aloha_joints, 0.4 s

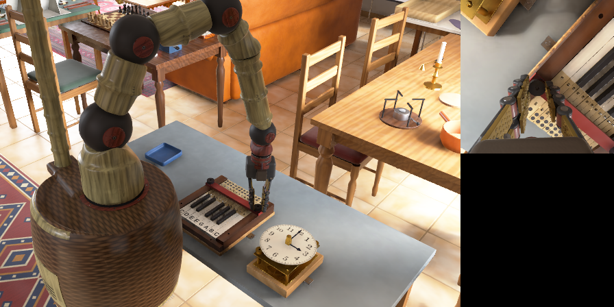R joints 9 24 46 94 -1 16 119, 498 -75 85, -1 0 -100, -80 61 0, 25. Torso joints 340. Base. Camera -385 -969 1095, 54 64 -54, 77 -64 2
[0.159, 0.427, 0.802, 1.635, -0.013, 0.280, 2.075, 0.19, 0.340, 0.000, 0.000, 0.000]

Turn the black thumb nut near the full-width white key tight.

[0.159, 0.423, 0.812, 1.626, -0.018, 0.282, 2.865, 0.26, 0.340, 0.000, 0.000, 0.000]
